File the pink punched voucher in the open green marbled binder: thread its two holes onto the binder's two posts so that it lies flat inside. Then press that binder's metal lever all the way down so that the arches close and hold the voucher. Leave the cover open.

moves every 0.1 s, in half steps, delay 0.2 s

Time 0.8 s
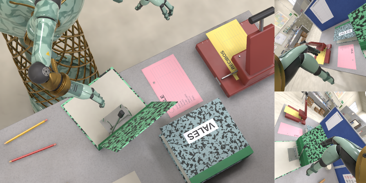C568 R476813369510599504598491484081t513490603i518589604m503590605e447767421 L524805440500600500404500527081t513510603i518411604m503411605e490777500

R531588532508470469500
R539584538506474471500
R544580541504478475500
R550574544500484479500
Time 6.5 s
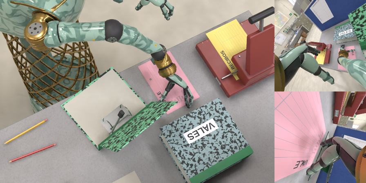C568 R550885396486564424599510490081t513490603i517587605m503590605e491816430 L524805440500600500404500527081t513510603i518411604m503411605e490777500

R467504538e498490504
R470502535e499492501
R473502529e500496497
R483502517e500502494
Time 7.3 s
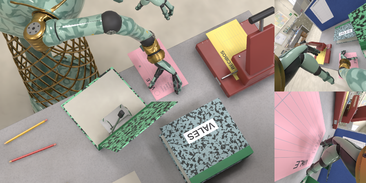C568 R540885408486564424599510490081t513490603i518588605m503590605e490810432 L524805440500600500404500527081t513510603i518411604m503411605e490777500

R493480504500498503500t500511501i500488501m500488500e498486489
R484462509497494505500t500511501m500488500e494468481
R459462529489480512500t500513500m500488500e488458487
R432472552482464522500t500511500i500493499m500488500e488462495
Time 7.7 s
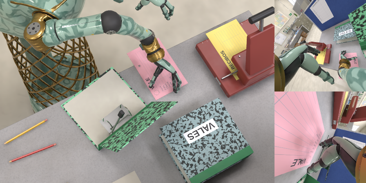C568 R539881409487563423599511492068t513498605i518577606m503580605e489806431 L524805440500600500404500527081t513510603i518411604m503411605e490777500

R421478567477460531500t500512500i500491500m500488500e490476498
R422482572473462539500t500506500i500490500m500489500e497494500
R430484572473466545500t500505500i500496500m500495500e504510499
R440486571474466549500t500504500i500495500m500496500e509520498
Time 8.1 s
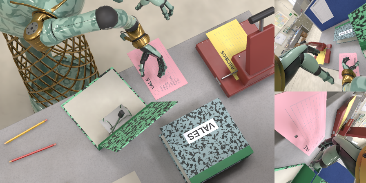C568 R524875422498548412593533516045t513510605i518568606m504567605e486799431 L524805440500600500404500527081t513510603i518411604m503411605e490777500

R449488566478464551500e510524499
R452488561483462550500t499500500i500499500m500499500e505514509
R458490556486458547500t500507499i500495499m500497499e501504513
R467494550487452543500t500502500i500499500m499500500
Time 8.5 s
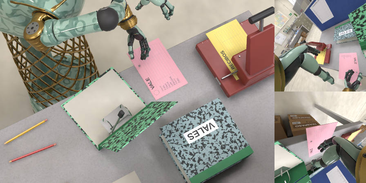C568 R515872435507535407572563529038t513514605i518564606m504563605e487802431 L524805440500600500404500527081t513510603i518411604m503411605e490777500

R475500544489450539500t501506499i500495499m500498499
R481506538491448538500t500499500i500501500m500501500
R489516533491446535500e506514500
R498524528490444531500e513534491
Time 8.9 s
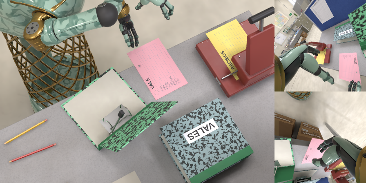C568 R509870446531532410535584542031t513517604i518561605m503562605e487801434 L524805440500600500404500527081t513510603i518411604m503411605e490777500

R504532523486444526500e514544495
R510540518480444523500i500501500e514552498
R515548514474448515500e514566501
R518550511470452508500e509572508
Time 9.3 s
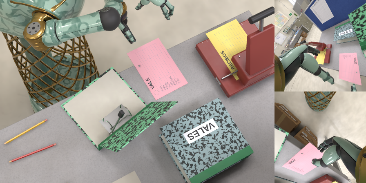C568 R511876453558534426496592539034t513516604i518563605m503563605e489807434 L524805440500600500404500527081t513510603i518411604m503411605e490777500

R515540508474462504500e505562503
R510528505483474502500e503540503
Re500520500
R499504501497496500500
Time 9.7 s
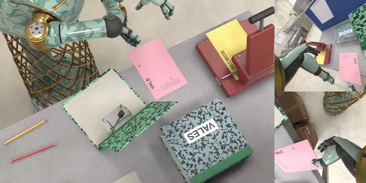C568 R515886455579525443480597515035t513516604i518563605m503563605e491822435 L524805440500600500404500527081t513510603i518411604m503411605e490777500

hold
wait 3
R497500497
R499502496
hold
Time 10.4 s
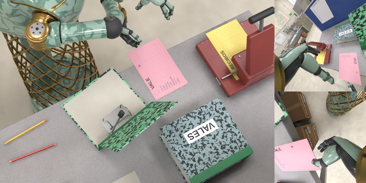C568 R516887456580524444480597513035t513516604i518563605m503563605e491823436 L524805440500600500404500527081t513510603i518411604m503411605e490777500

R499500499
hold
hold
R515504490t500504500i500495500m500496500e503510482
R532508479e503518470
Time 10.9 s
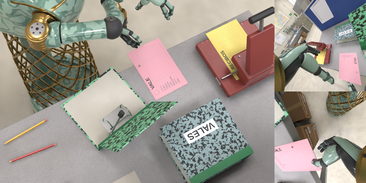C568 R516887455580524444480597513035t513516604i518563605m503563605e491823435 L524805440500600500404500527081t513510603i518411604m503411605e490777500

R536508474t500504500m500496500e503514470
R536504474t500504500i500495500m500496500e502504475 Le504500499
R533500477i500495500m500496500
R525500480t500503500i500495500m500496500
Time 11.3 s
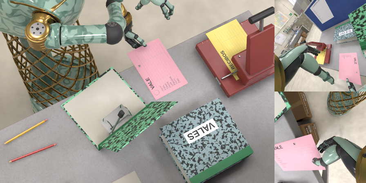C568 R523889451579524444480597513027t513520604i518559605m503559605e491826429 L524806440500600500404500527081t513510603i518411604m503411605e490777500

R513500488t500503500i500495500m500496500
Rt500504500i500495500m500496500
Ri500495500m500496500
Rt500504500i500495500m500496500
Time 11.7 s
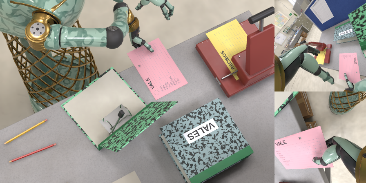C568 R528889447580524444480597513018t513523604i518553605m503554605e492825427 L524805440500600500404500527081t513510603i518411604m503411605e490777500

Rt500504500i500495500m500496500
Rt500504500i500495500m500496500
Rt500504500i500494500m500496500
Rt500504500m500496500
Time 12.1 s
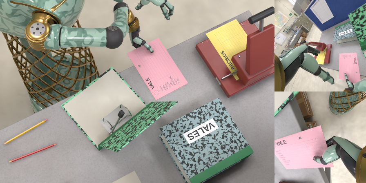C568 R528889447580524444480597513009t513527604i518547606m503550605e492825427 L524805440500600500404500527081t513510603i518411604m503411605e490777500

Rt500504500m500496500
Rt500504500m500495500
Rt500506498i499493498m500499499
Rt502520491i498484493m500495497
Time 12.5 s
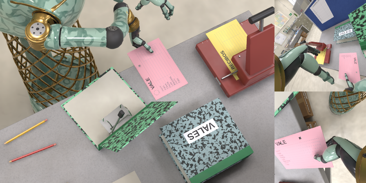C568 R528889447580524444480597513002t513530605i518543606m503546605e492825427 L524805440500600500404500527081t513510603i518411604m503411605e490777500

R497496500t504532481i497475486m501491494
R497478500t505535478i497474484m501490494
R497456497501498501500i496474484m501489494
R497446487503484503500e498458462
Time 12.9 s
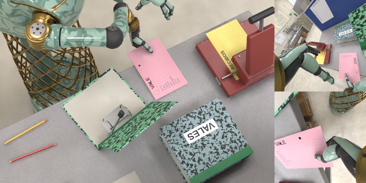C568 R528888447580524444480597513000t513533604i518542605m504543604e492825427 L524805440500600500404500527081t513510603i518411604m503411605e490777500

R495446473502470506500e491450433
R492458461502460509500e483454414
R491470454502452509500
R490478453504450510500
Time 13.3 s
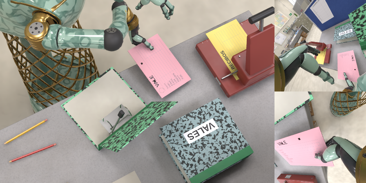C568 R528878445585527455476596512000t512533604i518541605m501542604e491815419 L524805440500600500404500527081t513510603i518411604m503411605e490777500

R487480452504450510500
R484484455505448509500
R482486455505448509500e429486413
R476490455504450507500
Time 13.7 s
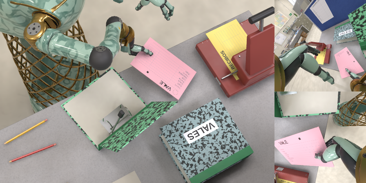C568 R525872434593536495465593503000t512533604i518541605m501542604e478805393 L524805440500600500404500527081t513510603i518411604m503411605e490777500

R470496454505448503500
R457502455506448498500
R452504457506450495500
R459504472506466495500
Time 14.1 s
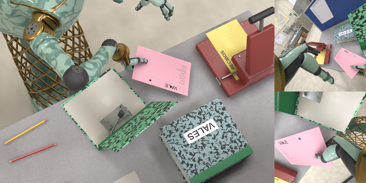C568 R520871426588539529461592494000t512533604i518541605m501542604e464803381 L524805440500600500404500527081t513510603i518411604m503411605e490777500

R474502486503482495500e463508485
R479504492500486497500e476506491
R481504493500488497500e485498498
R483508505503488495500e523458525
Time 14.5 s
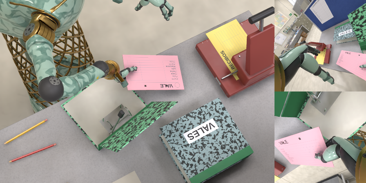C568 R511871419578533554468594489000t512533604i518541605m501542604e448804373 L524805440500600500404500527081t513510603i518411604m503411605e490777500

R480508502503488495500e565404573
R477500486500490497500e561406585
R477496483500492497500
R460500485506486498500
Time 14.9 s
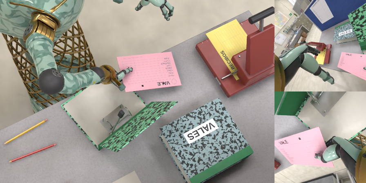C568 R508872419574530561471595488000t512533604i518541605m501542604e453794380 L524805440500600500404500527081t513510603i518411604m503411605e490777500

R431502470510474494500
R410504459512468492500
R403502457513470494500t506534478i496474483
R402500459514474498500
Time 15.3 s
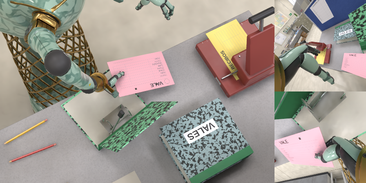C568 R496872412565523573477597489000t512533604i518541605m502542604e453787385 L524805440500600500404500527081t513510603i518411604m503411605e490777500

R405502459514476501500
R408504456515478502500
R412504455515480505500
R422504460514482507500
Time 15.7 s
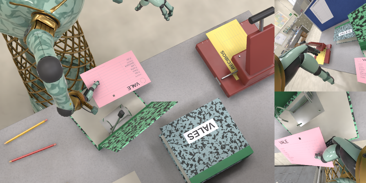C568 R475872402550514585480598496000t512533604i518541605m502542604e449791381 L524805440500600500404500527081t513510603i518411604m503411605e490777500

R441504469510486505500
R463502482505492503500
hold
hold
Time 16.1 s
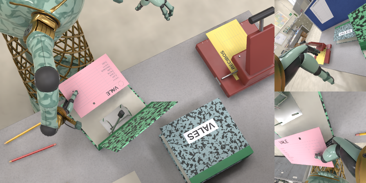C568 R459872394540507591477597503000t512533604i518541605m502542604e448796377 L524805440500600500404500527081t513510603i518411604m503411605e490777500

R498500504
hold
R504500496
R519500483503500500500
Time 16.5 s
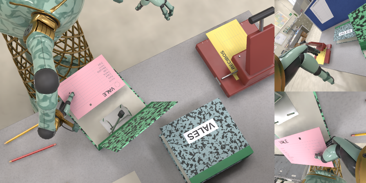C568 R458872394540507592476597503000t512533604i518541605m502542604e448796377 L524805440500600500404500527081t513510603i518411604m503411605e490777500

R531498472504500502500
R536498468504502502500
R534500472504502502500
R525502477
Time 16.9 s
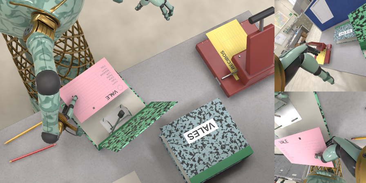C568 R462872390539506592476597504000t512533604i518541605m502542604e449798376 L524805440500600500404500527081t513510603i518411604m503411605e490777500

R515502484
R508506491
R504510496
R503510500
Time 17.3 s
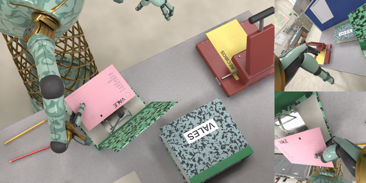C568 R469872384540504592475597506000t512533604i518541605m502542604e451802375 L524805440500600500404500527081t513510603i518411604m503411605e490777500

R500512503
R498512504500502500500
R498512504
R497510503500500503500
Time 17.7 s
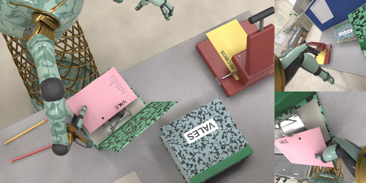C568 R470875383540504592475597507000t512533604i518541605m502542604e451805374 L524805440500600500404500527081t513510603i518411604m503411605e490777500

R497508503
R500506503501500504500
R500504503501500504500
hold
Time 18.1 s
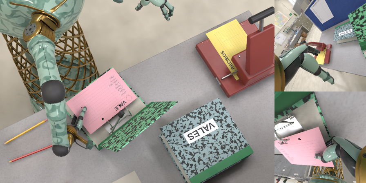C568 R470878383540504592473596507000t512533604i518541605m502542604e451808373 L524805440500600500404500527081t513510603i518411604m503411605e490777500

Rt506535478i497473483
hold
hold
hold
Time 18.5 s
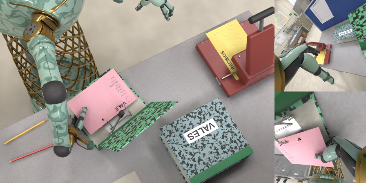C568 R470878382540505592471596508000t512533604i518541605m502542604e452808373 L524805440500600500404500527081t513510603i518411604m503411605e490777500

hold
R498498507
hold
hold
R498498504t505531482i498476486m503491495
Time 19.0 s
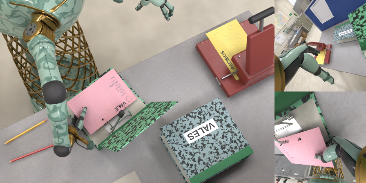C568 R470878383540505592472596508000t512533604i517541605m502542604e452808373 L524805440500600500404500527081t513510603i518411604m503411605e490777500

Rt502514494i499490495m501497498
Rt500499500i500501500m500501500
Rt500498500i500502500m500502500
Rt500497500i501503500m500503500
Rt500497500i500504500m499504500
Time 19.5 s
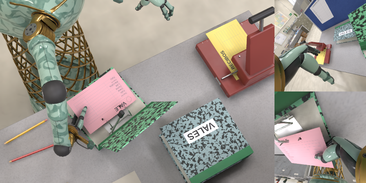C568 R470878383540505592471596508000t512532604i516542605m501542604e452808373 L524805440500600500404500527081t513510603i518411604m503411605e490777500

Rt501494500i500510500m500508500
Ri500508500m500508500
Rt501498500m502505501
hold
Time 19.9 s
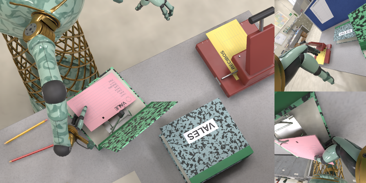C568 R470878383540505592472596508006t512528604i517546605m501547604e452808373 L524805440500600500404500527081t513510603i518411604m503411605e490777500

Rm502500501
hold
hold
Ri501500500
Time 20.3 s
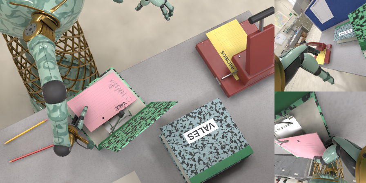C568 R470878383540505592472596508014t513526604i517552605m503553605e452808373 L524805440500600500404500527081t513510603i518411604m503411605e490777500

R497498503
R492500491494500502500
R486502475487500506500
R481502466483500507500
R480502465483500507500e510504502
R481504463483500507500e515510502
